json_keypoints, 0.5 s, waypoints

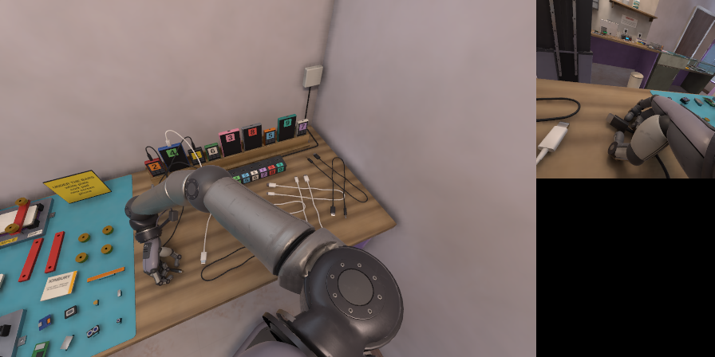R 416 -19 849, -50 -24 -83, -50 86 6, 12, tips 15 22 90, 14 57 92, 5 37 62, -8 34 55. Base. Head -48 51. Camera 103 -57 1485, 43 -47 -77, -74 -67 0
{"arm": {"points": [476.8, 9.6, 949.0, 424.4, -33.1, 848.6, 408.2, -5.4, 850.4], "thumb": [14.7, 21.9, 90.3], "index": [14.3, 56.7, 91.7], "middle": [5.5, 36.6, 62.4], "ring": [-8.1, 33.9, 55.5]}, "base": [0.0, 0.0, 0.000], "head": [-0.832, 0.884]}

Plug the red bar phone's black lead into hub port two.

{"arm": {"points": [476.7, 10.0, 947.3, 422.4, -29.6, 847.1, 409.9, -8.2, 848.5], "thumb": [15.0, 27.0, 90.1], "index": [15.3, 51.8, 91.7], "middle": [4.7, 36.6, 62.0], "ring": [-8.0, 33.9, 55.0]}, "head": [-0.829, 0.884]}
